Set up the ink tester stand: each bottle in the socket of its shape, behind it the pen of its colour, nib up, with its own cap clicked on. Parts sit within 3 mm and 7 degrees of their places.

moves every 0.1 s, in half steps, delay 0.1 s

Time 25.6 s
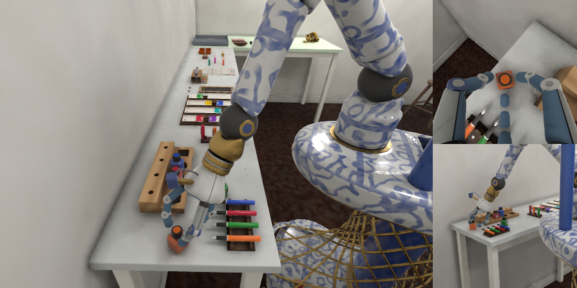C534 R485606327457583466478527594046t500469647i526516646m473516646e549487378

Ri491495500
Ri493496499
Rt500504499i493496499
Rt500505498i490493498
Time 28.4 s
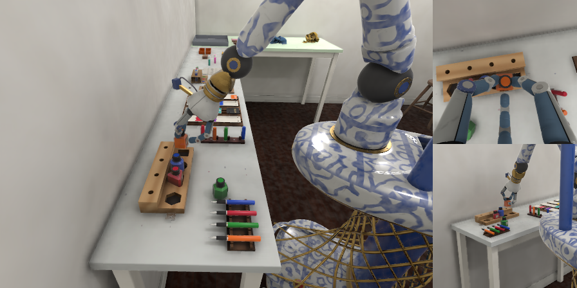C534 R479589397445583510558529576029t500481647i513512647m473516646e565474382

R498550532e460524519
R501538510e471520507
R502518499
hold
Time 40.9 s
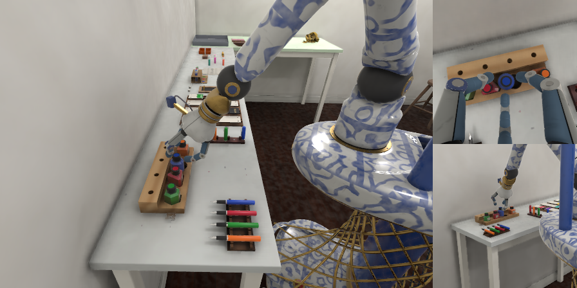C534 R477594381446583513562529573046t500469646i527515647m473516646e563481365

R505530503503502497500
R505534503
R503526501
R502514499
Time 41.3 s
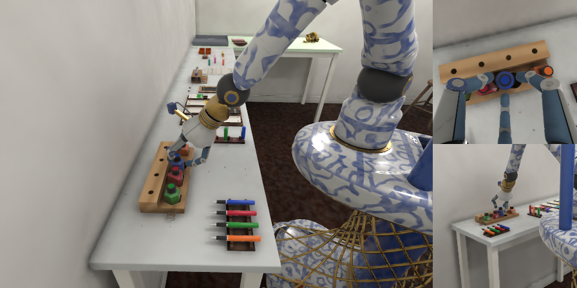C534 R478599381447583515563527572046t500469646i527515647m473516646e560483363

hold
hold
hold
Rt500509500i491495500
Rt500513500i492495501
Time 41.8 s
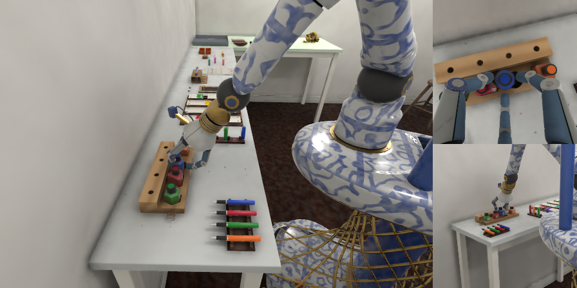C534 R478601381447583515563527573046t500469646i527515647m473516646e559484363

Ri491495500
Ri493496499
Rt500504500i495497499
Rt500505500i492495498
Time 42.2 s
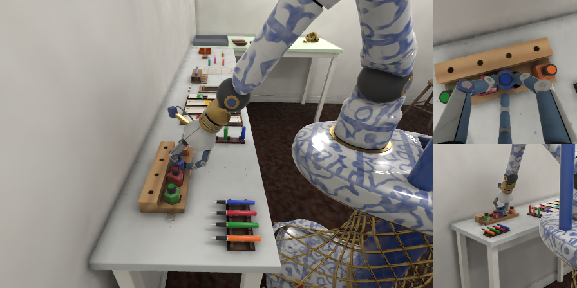C534 R478601381447583515563527573032t500481647i519511647m473516646e559484363

Rt500507499i490493497
Rt500509498i490492497
Rt500510497i489491496
Rt500510495i488489494
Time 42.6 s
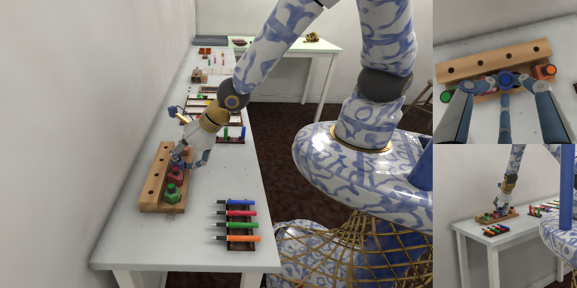C534 R478601381447583515563527573030t500482648i517511648m473516646e559484363

Rt500510493i488487492
hold
hold
R501494504
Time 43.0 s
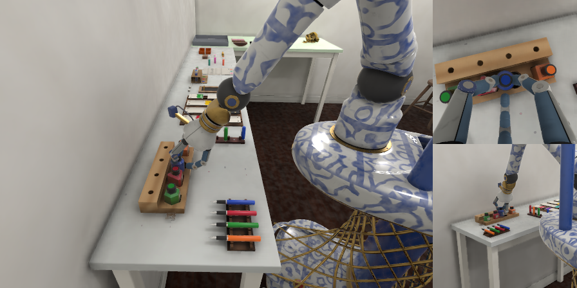C534 R478601381447583515563527573030t500482646i516511648m473516646e559484363

R500486508
R500484515
R502490520
R505496522502500499500
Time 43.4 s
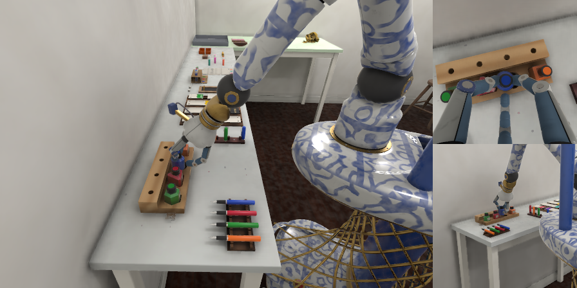C534 R478599383447583515563527573029t500483646i516511648m473516646e560483364

R504498520
R501498510
hold
hold
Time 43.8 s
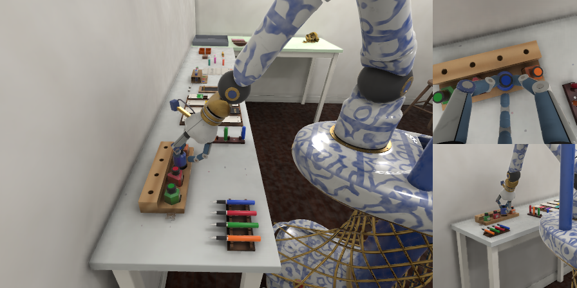C534 R479599386447583516563526573029t500483646i516511648m473516646e560482367

hold
hold
R501508502506500500500
R500512500513500500500
R499512498512500498500
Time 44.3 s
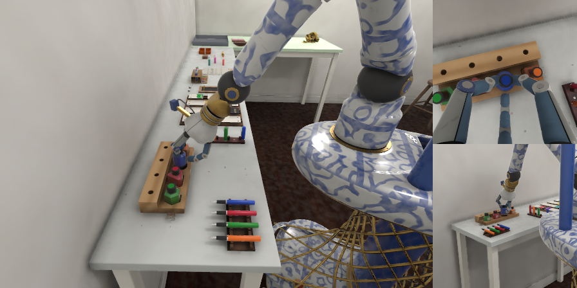C534 R479599387447583517563526573029t500483646i516511648m473516646e559483365

R500512500
R501514502
R500514500
R502512499
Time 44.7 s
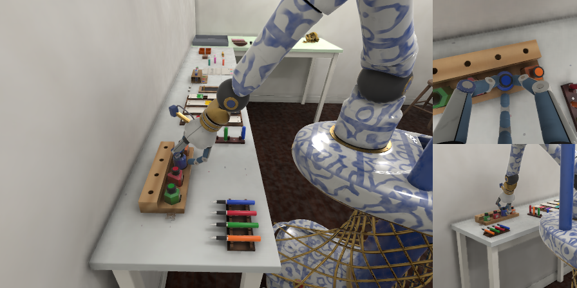C534 R478602387448583521563521574029t500483646i516511648m473516646e559486360

R501512502
R501508502
hold
Rt500500502i499496498
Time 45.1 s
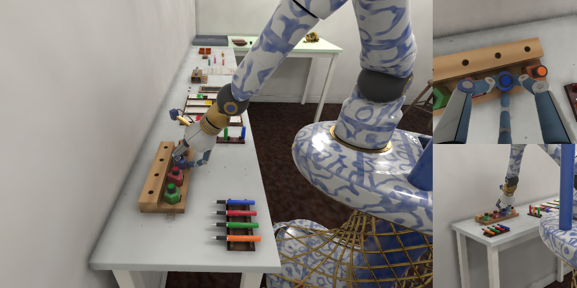C534 R478604387448582521563521574029t500482646i516511647m473516646e557487360

R502502499500500500500t500501503i498493497
Ri497491496
R500504500t500503502i494489495
Rt500503500i494493496
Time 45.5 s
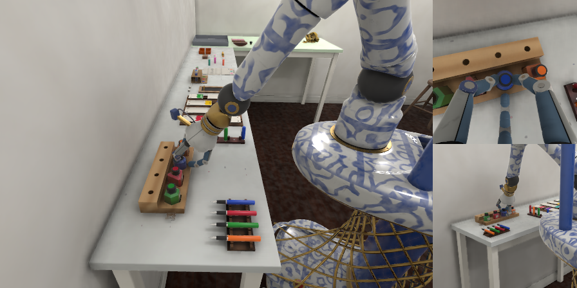C534 R479604387447582521563522574031t500481649i517510647m473516646e557487360

Rt500501499i498498499
Rt500500499i500501500
Rt500498499i502501500m499501500
Rt500497500i502501500m498501500
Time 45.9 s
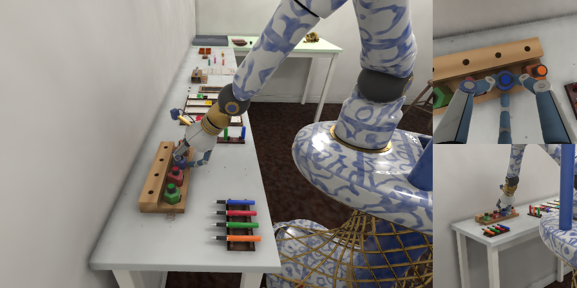C534 R479604387447582521563522574031t500481648i518512647m473516646e557487360

Rt500496500i503501500m497502500
Rt500492500i506502500m495503500
Rt500489499i505502499m497502500
Ri503501499m499500500
Rt500498499m502499500
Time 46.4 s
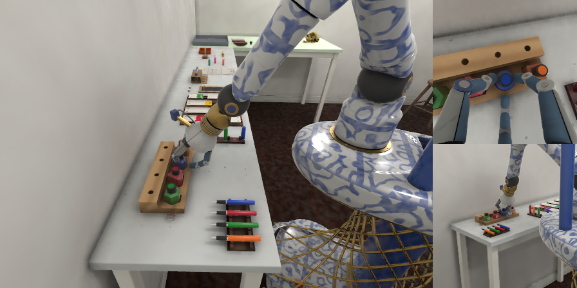C534 R479605387447582521563521574043t500474647i523514647m469518647e557487360

Rt500502500m502498500
Rt500503500m503498500
Rt500502500i500499500m503498500
Rm504498500
Rm504497500
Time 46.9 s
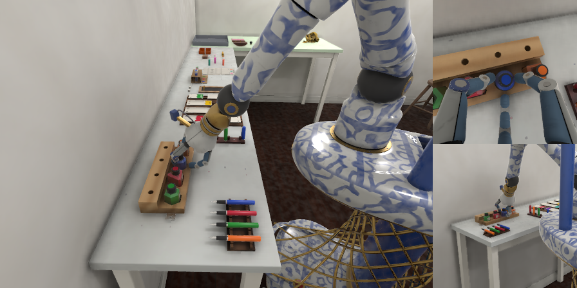C534 R479604387447582521563521574042t500473647i523514647m472516646e557487360

Rm504498500
hold
hold
hold
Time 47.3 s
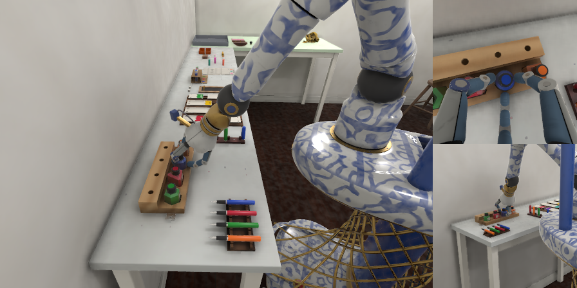C534 R479604387447582521563521574038t500473646i523513646m477514646e557487360

hold
R500496500
R501482497
R506468494499502498500
R516468484497510490500
R523474472496518480500
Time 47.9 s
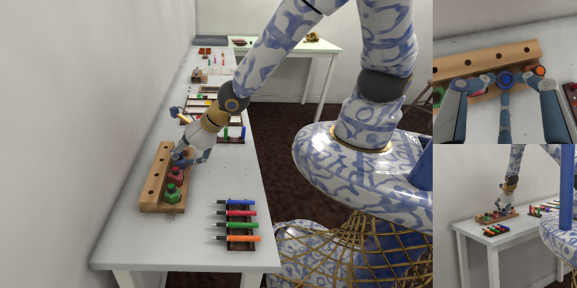C534 R479601386448583521564521574038t500473646i523513646m477514646e560486359

R525482467494522475500
R527488466493524471500e518518457
R526492469493526471500e505520469
R526494469495526470500
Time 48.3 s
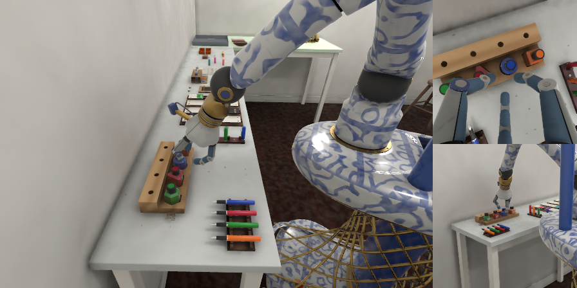C534 R485597380465591523576513563038t500473646i523513646m477514646e566488349

R526498469495524470500
R526498471492524469500
R526500471492526469500
R526500471493526471500
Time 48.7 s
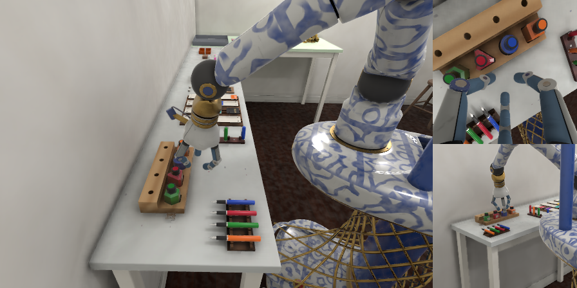C534 R491596373490597524588498548038t500473646i523513646m477514646e564492345

R526500469493524471500
R526500471490524469500
R526500471490526469500
R528500470491526471500
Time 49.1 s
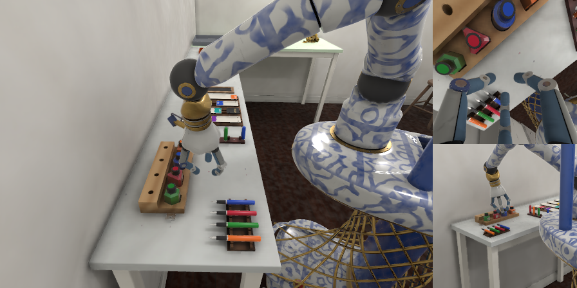C534 R498596367514597519593480532038t500473646i523513646m477514646e559497345

R528502470493526471500
R528502470492524469500
R526504471490524469500
R528506470491526471500
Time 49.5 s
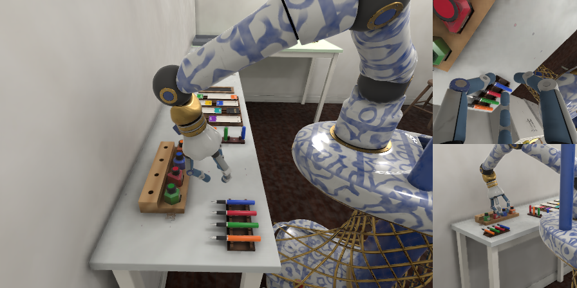C534 R504596360537593509591462517038t500473646i523513646m477514646e553502346

R529508472493526471500
R529512472493522473500
R519518479495514483500
R511522488
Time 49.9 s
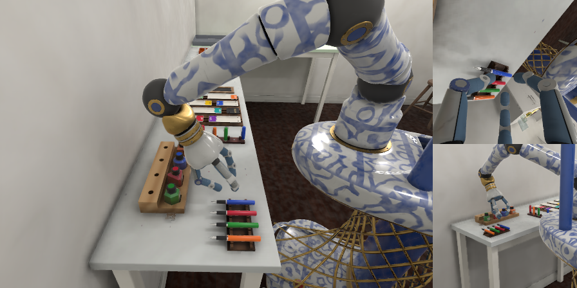C534 R510597354555583497583445504038t500473646i523513646m477514646e547508348

R505516496
R502508499
hold
hold
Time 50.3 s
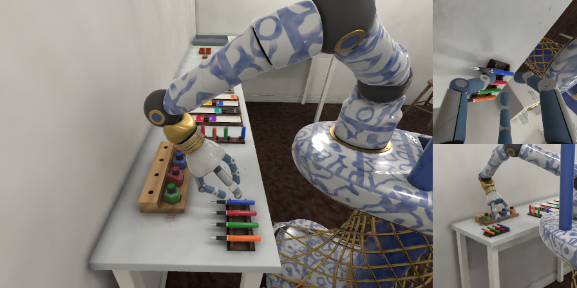C534 R512600352558581495582442503038t500473646i523513646m477514646e546510348

Rt500509500i495497500m505497500
Rt500515498
Rt500523490
Rt500524488
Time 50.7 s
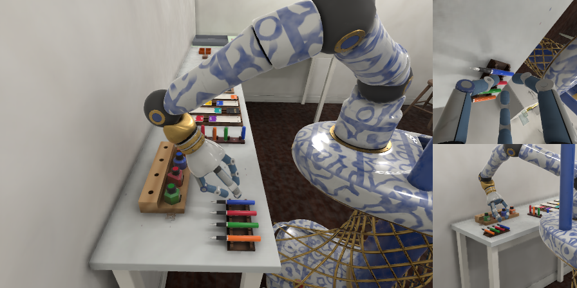C534 R512600352558582495582442503025t500483646i520511647m481512646e546510348

Rt500522487
Rt500517489
Rt500516489
Rt500512491
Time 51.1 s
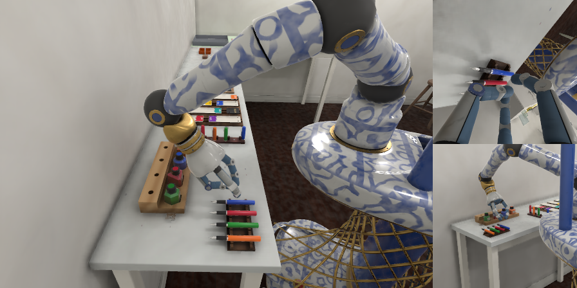C534 R512600352558582495582442503019t500510630i519510646m482511646e546510348

Rt500508493
hold
Rt500501496
Rt500500497
R500502500
R502516499t500500497
